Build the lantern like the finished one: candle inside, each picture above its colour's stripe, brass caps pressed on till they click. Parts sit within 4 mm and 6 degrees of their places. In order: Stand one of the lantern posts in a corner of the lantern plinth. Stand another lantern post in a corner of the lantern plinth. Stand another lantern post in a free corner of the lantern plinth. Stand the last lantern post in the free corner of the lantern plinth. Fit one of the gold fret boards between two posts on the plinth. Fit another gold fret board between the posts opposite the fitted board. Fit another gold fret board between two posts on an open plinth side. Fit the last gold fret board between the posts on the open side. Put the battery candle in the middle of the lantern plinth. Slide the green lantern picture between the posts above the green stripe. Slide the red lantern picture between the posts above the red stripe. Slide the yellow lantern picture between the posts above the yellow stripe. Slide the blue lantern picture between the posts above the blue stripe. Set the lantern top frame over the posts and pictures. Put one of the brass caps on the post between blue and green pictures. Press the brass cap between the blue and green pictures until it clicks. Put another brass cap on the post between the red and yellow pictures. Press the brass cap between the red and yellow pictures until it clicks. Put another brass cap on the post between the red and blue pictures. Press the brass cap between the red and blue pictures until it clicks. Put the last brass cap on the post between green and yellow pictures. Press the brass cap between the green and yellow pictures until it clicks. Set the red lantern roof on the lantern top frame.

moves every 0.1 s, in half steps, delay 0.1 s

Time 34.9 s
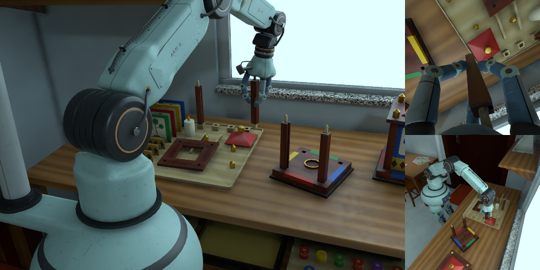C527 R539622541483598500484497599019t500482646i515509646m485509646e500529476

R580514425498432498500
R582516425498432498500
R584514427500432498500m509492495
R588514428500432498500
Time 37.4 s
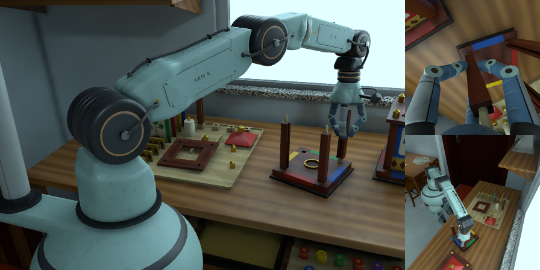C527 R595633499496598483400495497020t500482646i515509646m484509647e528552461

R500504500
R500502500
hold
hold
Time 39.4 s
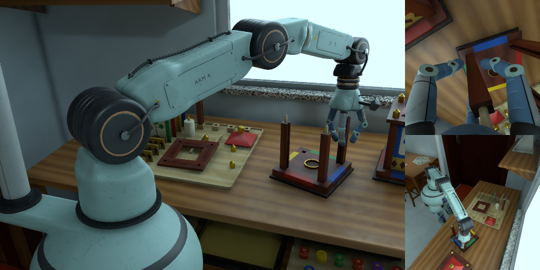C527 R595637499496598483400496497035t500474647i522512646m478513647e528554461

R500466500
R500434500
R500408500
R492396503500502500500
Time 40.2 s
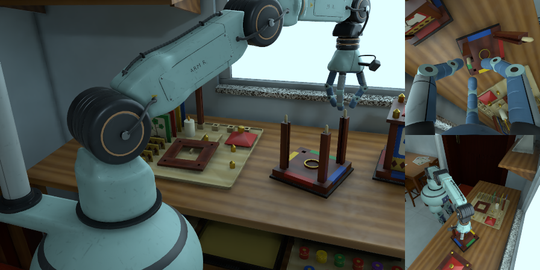C527 R590609502495599484400495501036t500474647i522512646m478513647e524540461

R395500571503532506500
R396504573505532505500
R396506575505532505500
R400506574505532505500
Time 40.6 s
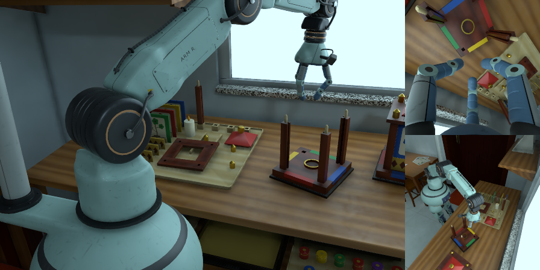C527 R565608519487599488404491527036t500474647i522513646m478513647e511528467

R403506578505532505500
R403506580505532505500
R405506579507530505500
R407506579507532505500
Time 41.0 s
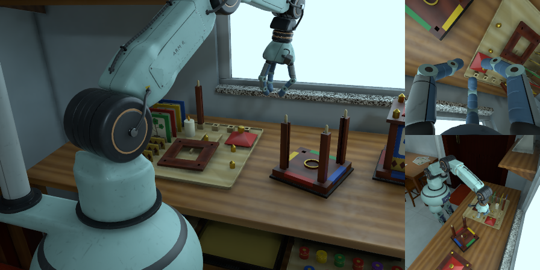C527 R546609533483598494412488546036t500474647i522513646m478513647e504525471

R409504581507532505500
R411506582507532503500
R412506584507532503500
R417504581507530503500
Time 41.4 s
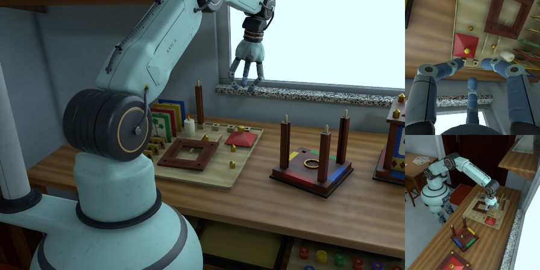C527 R523610553480598504428483567036t500474647i522513646m478513647e493526479

R417504581507532503500
R421504581507532503500
R422504583507532503500
R429504578506530501500
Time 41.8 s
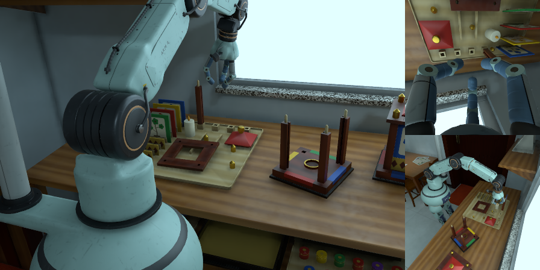C527 R507611569480597511443479580036t500474647i522513646m478513647e486529484

R438504568506526501500
R450502554506520501500
R467502537504514499500
R481502523504510499500
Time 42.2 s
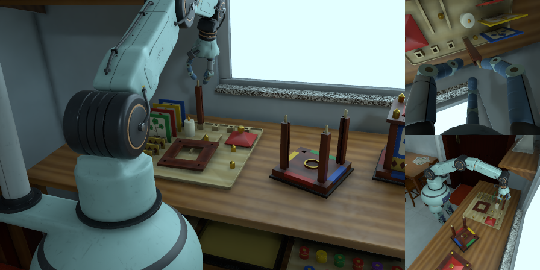C527 R493612584483597518460476589036t500474647i522513646m478513647e479536490

hold
hold
hold
hold
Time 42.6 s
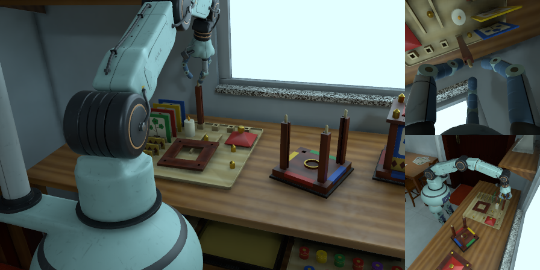C527 R491612587484596521464475590036t500474647i522513646m478513647e478537491

R500510500
R500524500498498500500
R500542500
R502558500
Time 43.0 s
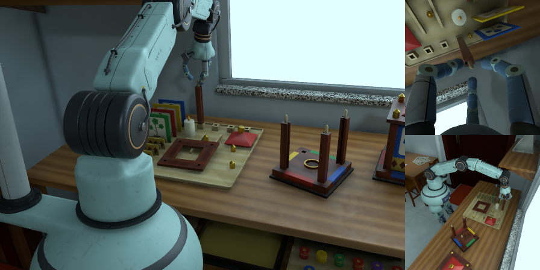C527 R491614587484597520464475590036t500474647i522513646m478513647e478538492

R502568500
R500576500
R500572500
R500566500
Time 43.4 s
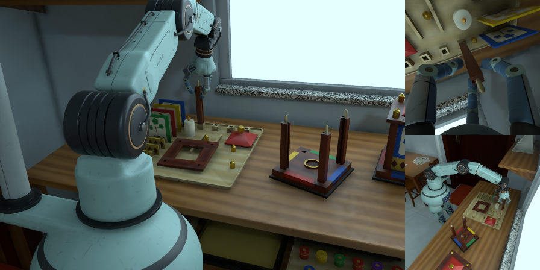C527 R491631587483597520463476590036t500474647i522513646m478513647e479546494

R500550500
R500532500
R500516500
hold
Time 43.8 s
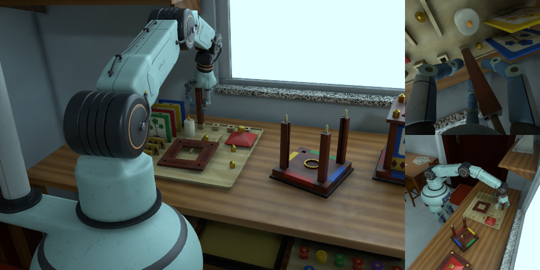C527 R491640587483597520463475590036t500474647i522513646m478513647e479551495

hold
hold
Rt500511500i491495501m509495500
Rt500503499i497499499m504497498
Rt500504500i497499500m504498500
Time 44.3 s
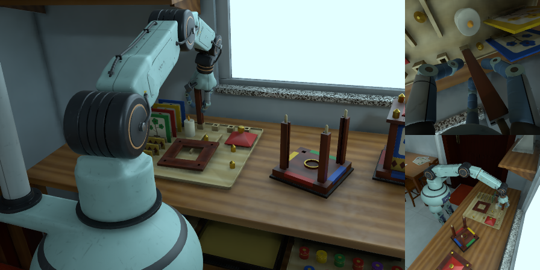C527 R491641587484597520463475590033t500476647i521512646m479512647e479551495

Rt500502500i499499500m502499500
Rt500505499i494496498m504497499
Rt500508497i489494496m509495496
Rt500508497i489494495m509495496
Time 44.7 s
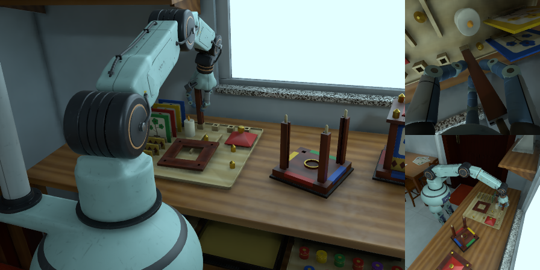C527 R491641587483597520463475590022t500482646i518510647m484509646e479551495

Rt500505498i491495496m506497497
R500488500i492495496
R500466500
R507448495502506498500
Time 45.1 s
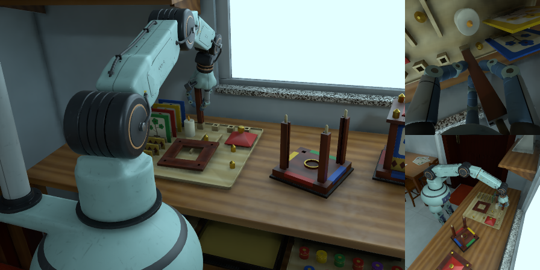C527 R491639587483597520463475590021t500482646i517510646m485509646e479550495

R519438489500514498500
R539446476500526500500
R567464461500544500500
R585482449500556500500
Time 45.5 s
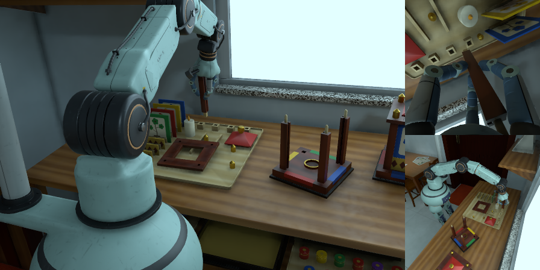C527 R500627582489597523482475595020t500482646i517510646m485508645e481536490

R590498442498560500500t500506497i492494496m506497497
R592506439498560500500t500507497i491493496m507497497
R593508435500562500500t500506497i492494496m506497497
R591506432500560500500t500507497i491493495m507497497
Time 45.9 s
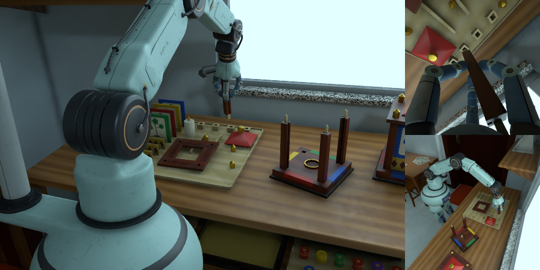C527 R520627569500597526526475593020t500482646i517510646m485508645e488527482

R592506427498560500500t500506498i492494496m506497498
R590508426498560500500t500507497i491493495m507497497
R590508424498560498500i489493495m508496496
R587506418498560498500t500508496i489493494
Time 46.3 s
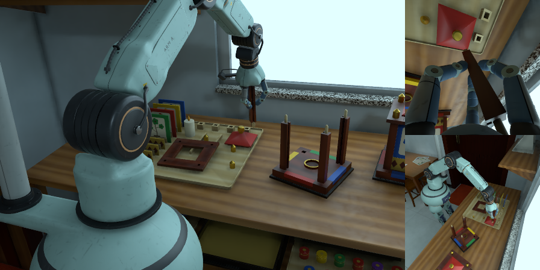C527 R538629555509597523560476576020t500482646i517509646m485508646e493523477

R584506416500560500500
R584508412500560500500t500507497i491494495m506497497
R581508411498560500500t500506498i492494496m505498498
R572506416498556500500t500507497i491493495m507497497
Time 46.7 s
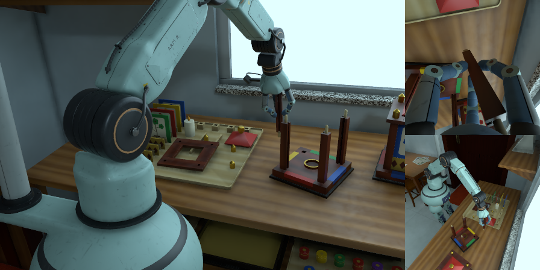C527 R557630537518597517588476542020t500482646i517510646m485508645e500520470

R561506424500550498500t500506497i492494496m505497497
R545504438500540498500t500507497i491493496m507497497
R532504457498528500500t500506497i492494496m505497498
R520502475498518500500t500505498
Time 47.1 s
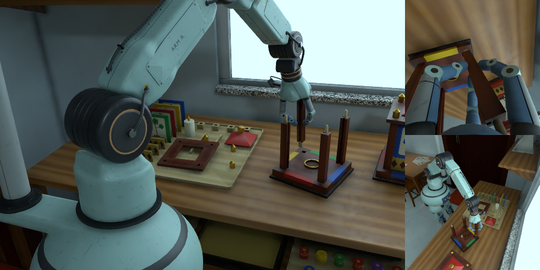C527 R570631521523597509597476510020t500482646i517509646m485508645e505519465

Rm505498498
R500500498i493494496
hold
hold
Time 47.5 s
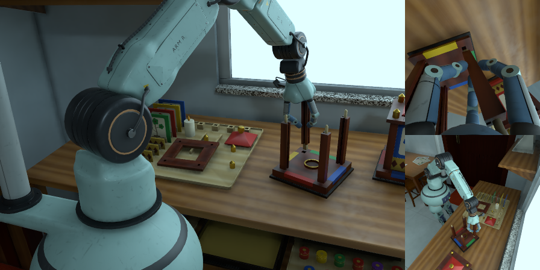C527 R571632519523597507597476505020t500482646i517509646m485509645e506520464

R500500498502500502500
R499500496507500503500
R499500496507500503500
R499502496505502503500
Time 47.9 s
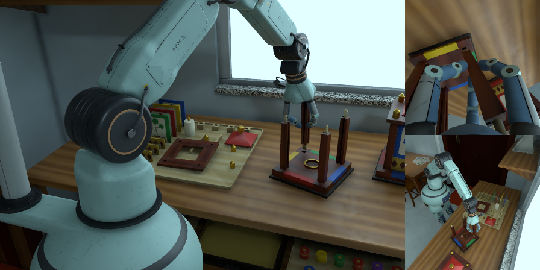C527 R571632519522597510597477504020t500482646i517509646m485509645e507519463

R500506498503502504500
R500508500
R500508500
R498506500
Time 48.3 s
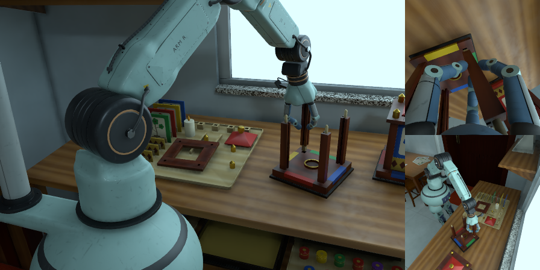C527 R571633518520597511598479503020t500482646i517509646m485509645e508520463

R498506500t500506497i492495496m504497498
R500508500
R500508500
R500508500
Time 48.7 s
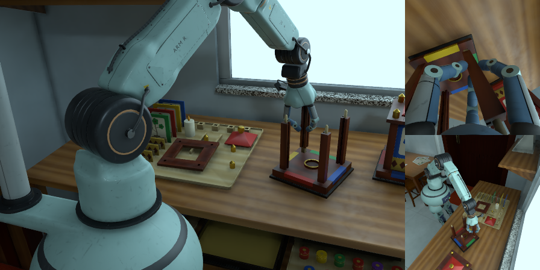C527 R571635518520597511598479503020t500482646i517509646m485508645e508520463

hold
hold
hold
R500508500
R500518500
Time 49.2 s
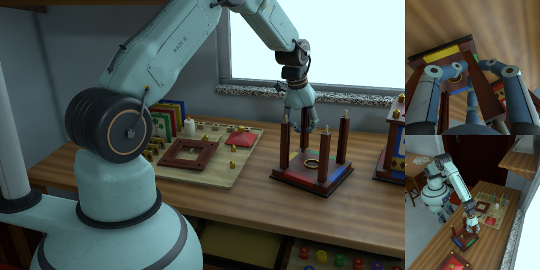C527 R571635518520597511598479503020t500482646i517509646m485508645e508521464

R500520500
R500516500
R500508500
hold
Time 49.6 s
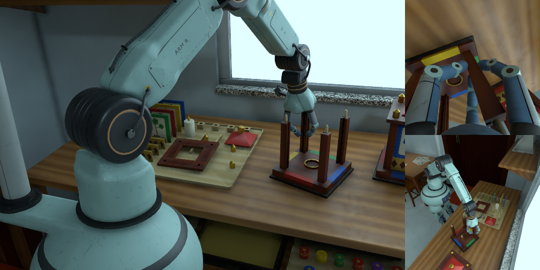C527 R571639518520597511598479503020t500482646i517509646m485508645e509523464

Rt500507497i492493496m505497498
Rt500506498i493494497m504498499
Rt500504499i495496498m503498499
Rt500501499i498499499m501499499
Rt500499500i501500500m499500500
Rt500497500i503501500m497501500
Rt500496500i503502500m496502500
hold
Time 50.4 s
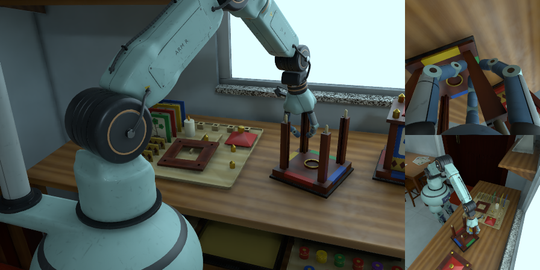C527 R571639518520597511598479503025t500480646i519511646m483509646e509523465

hold
Rt500498500m498502501
R500496500m498502501
R500476500t500498501
R500450500
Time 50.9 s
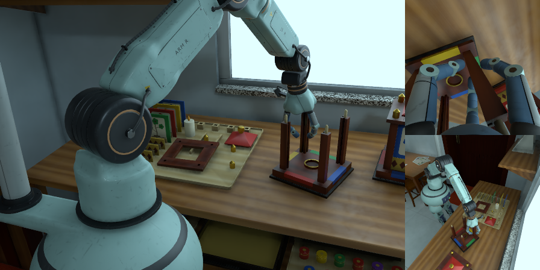C527 R571639518520597511598479503031t500476646i521512646m480512646e509522464

R500422498
R498404498m499500500
R492398501500498500500
R486404502500496500500
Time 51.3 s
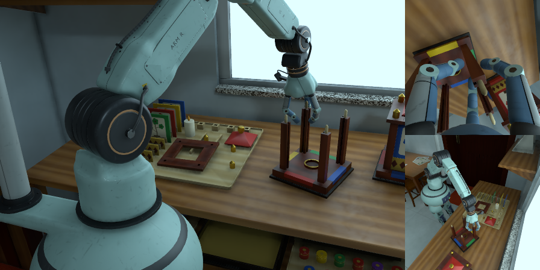C527 R571621518521597512598479503033t500475647i521512646m479512646e503512459

R488440502
hold
hold
hold
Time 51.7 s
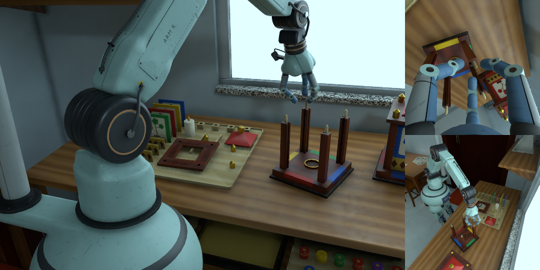C527 R569610518520597512598479505033t500475647i521512646m478512646e501508457

R450510506498488502500t500501500m501500500
R399520511497476505500t500508497i491495496m509495496
R377528515497474505500t500503500i498499500m503499500
R381532514497474505500t500509496i489494495m511494495
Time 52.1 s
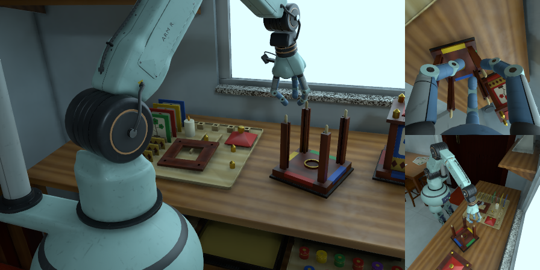C527 R558613520518598512597481514029t500477646i520511646m480511646e496505457

R384532512497474505500t500498501i503501502m497502502
R384532510497472507500t500498501i502501502m497501502
R384532510497474507500i505503503
R384534508495474505500m498501501
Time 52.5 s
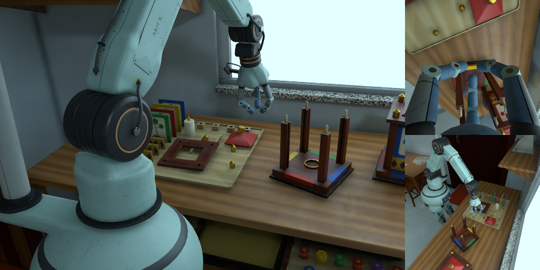C527 R532619522512598513593484533023t500480646i516509646m483510645e487501459

R384532508495472505500
R386530507495474505500
R387532505495474505500
R389532503497474505500
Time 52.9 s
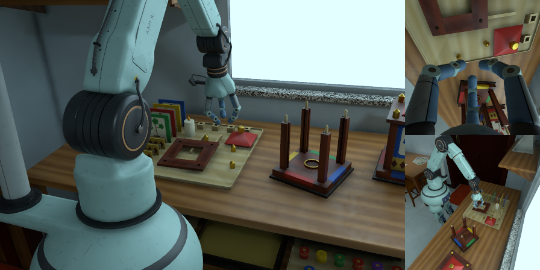C527 R504627524507599511584488554026t500479646i518511647m481511646e476500463

R387532503496472503500
R389530503494472503500
R389532503494474503500
R391530502494474503500
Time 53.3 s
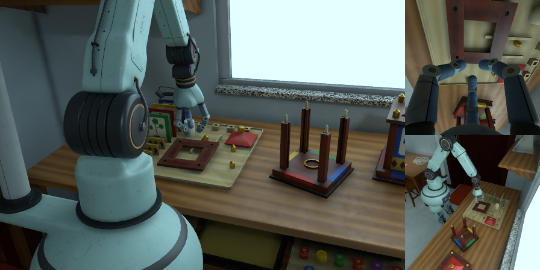C527 R482633524504600508572491568026t500479646i518511647m481511646e468501467

R391532500494474503500
R393530500494474503500
R395530500494474503500
R397530500494474503500
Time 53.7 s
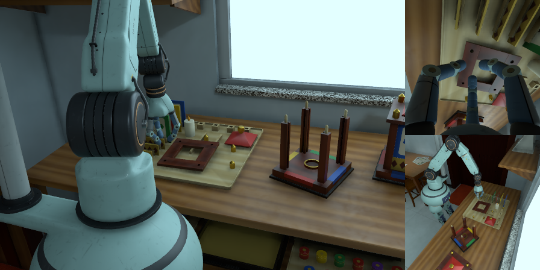C527 R455641523501600504556496583026t500479646i518511647m481511646e454506474

R411526499496476503500
R425522499496480503500
R441518499496484501500
R460512500498490500500
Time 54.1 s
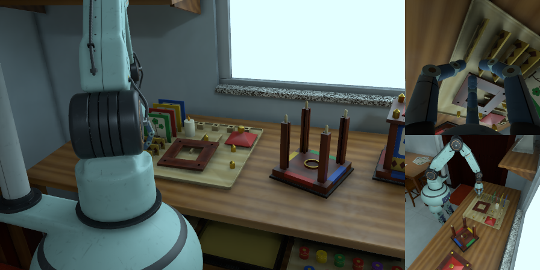C527 R439646523500600501543499590027t500479646i518511647m481511646e447509477

R482506501
R496500501
hold
hold
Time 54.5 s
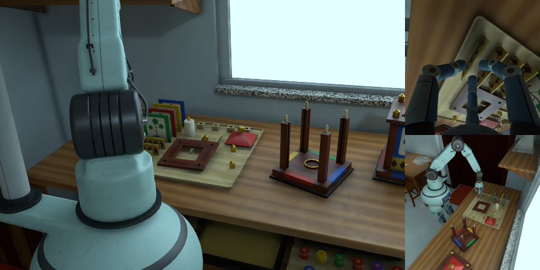C527 R433648523500600500538500592027t500479646i518511647m481511646e444511478

R503506504500498500500
R505516505
R503526504
R500532500
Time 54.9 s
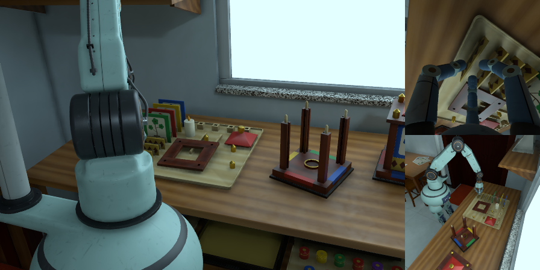C527 R434649523500600500538500593027t500479646i518511647m481511646e444512479

R500528500
R500522500
hold
hold
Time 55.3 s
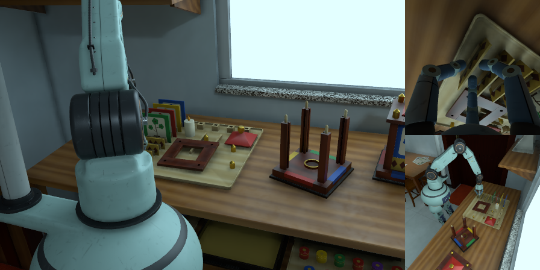C527 R434655524500600500538500593027t500479646i518511647m481511646e443516482

hold
Rt500505500i496497500m504498500
hold
Rt500505500i495497500m504498500
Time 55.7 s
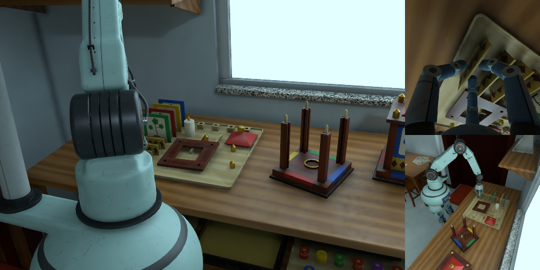C527 R434655524500600500538500593021t500482647i516509647m484509647e443516482

Rt500505500i495498500m504498500
Rt500505500i495498500m504498500
Rt500505500i495497500m504497500
Rt500505500i495497500m504497500
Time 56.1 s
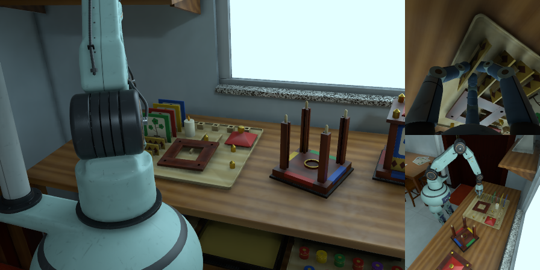C527 R434655524500600500538500593010t500488647i511507647m488507647e443516482

Rt500505500i495497500m504497500
Rt500499500i494496500m505497500
Rt500501499i496497499m502499499
Rt500507497i493494495m507496496
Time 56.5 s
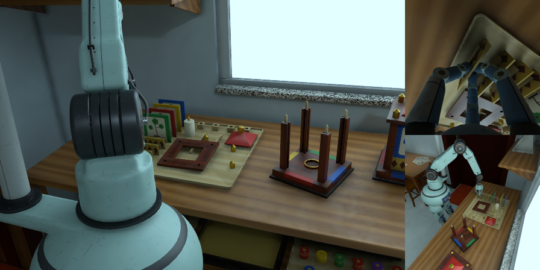C527 R434655524500600500538500593005t500488647i507505648m491506648e443516482

Rt500513494i488492490m512492491
Rt500515492i484489487m515490489
hold
R500488500i486490490
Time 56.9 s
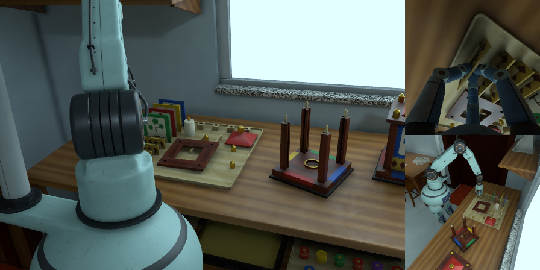C527 R434655524500600500538500593001t500490647i505505646m493505645e443516482

R502468500t500514493
R516452498500506500500
R543450493500518500500
R573454489498530502500
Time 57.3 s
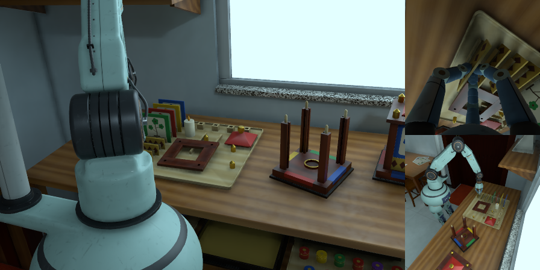C527 R436648523500600500541500591001t500490647i505505646m493505645e445512479

R597458485498540502500
R607460484498546500500
R610462481498548498500
R611462483498548498500
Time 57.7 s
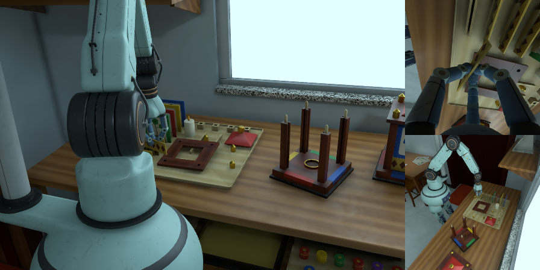C527 R457639520499600499567501574001t500490647i505505646m493505645e456504472

R609462483498546500500
R609460485498546500500
R607462486498546500500
R607464486500546498500
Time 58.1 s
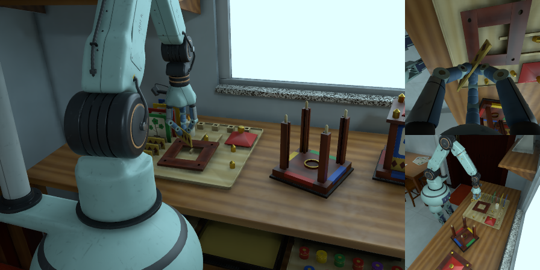C527 R484629516497600499590503543001t500490647i505505646m493505645e470499464

R609462485500546498500
R607462486498546500500
R607462486498546500500
R607462486500546500500
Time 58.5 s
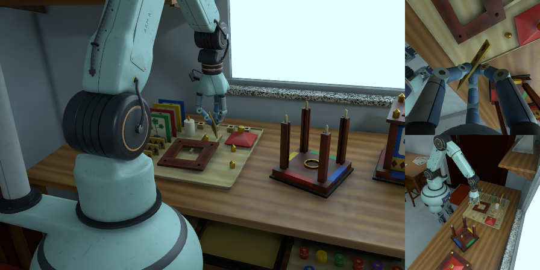C527 R508621513497600499600503509001t500490647i505505646m493505645e480498458

R607462488500546500500
R607464488498546500500
R609464487498546500500
R608462490500546500500
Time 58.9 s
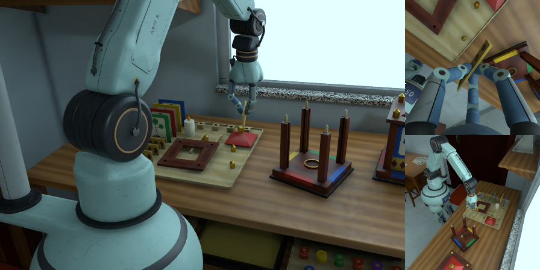C527 R528614511496600500597504478001t500490647i505505646m493505645e487499456

R608462490500546500500
R603464488500544500500
R597468489500542500500
R582480492500534498500
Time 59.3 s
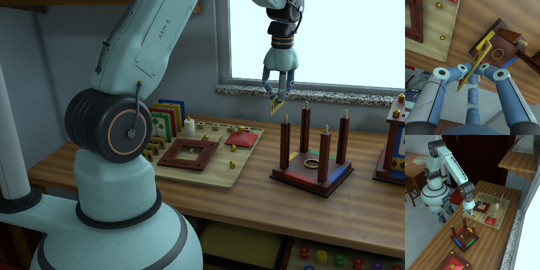C527 R554605509495600502582505443001t500490647i505505646m493505645e499505454

R558498495500524498500
R532506497500514500500
hold
R502500500
